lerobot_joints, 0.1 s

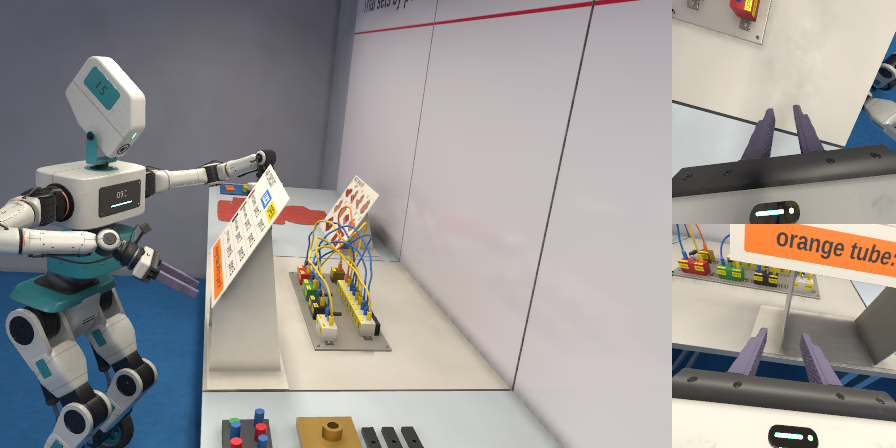R joints 88 76 -94 126 -130 31 42, 546 -202 116, 76 45 -47, 51 -86 0, 56. L joints 93 70 -69 91 -86 106 -13, 464 421 140, 10 -8 -99, -58 -81 0, 32. Torso joints 292. Base. Camera 1358 -1567 752, -29 92 -25, 94 32 11
{"right_j1.pos": 88.3, "right_j2.pos": 75.8, "right_j3.pos": -93.8, "right_j4.pos": 126.3, "right_j5.pos": -129.9, "right_j6.pos": 30.5, "right_j7.pos": 41.9, "right_grip.pos": 44, "left_j1.pos": 92.5, "left_j2.pos": 69.8, "left_j3.pos": -69.2, "left_j4.pos": 91.2, "left_j5.pos": -86.4, "left_j6.pos": 105.9, "left_j7.pos": -13.2, "left_grip.pos": 25, "t1.pos": 291.5, "forward.pos": 0.0, "left.pos": 0.0, "turn_left.pos": 0.0}

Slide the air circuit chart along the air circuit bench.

{"right_j1.pos": 89.2, "right_j2.pos": 72.9, "right_j3.pos": -96.1, "right_j4.pos": 124.1, "right_j5.pos": -132.7, "right_j6.pos": 30.0, "right_j7.pos": 44.8, "right_grip.pos": 44, "left_j1.pos": 92.5, "left_j2.pos": 69.7, "left_j3.pos": -69.3, "left_j4.pos": 91.0, "left_j5.pos": -86.5, "left_j6.pos": 105.8, "left_j7.pos": -13.4, "left_grip.pos": 25, "t1.pos": 291.6, "forward.pos": 0.2, "left.pos": 0.0, "turn_left.pos": 0.0}
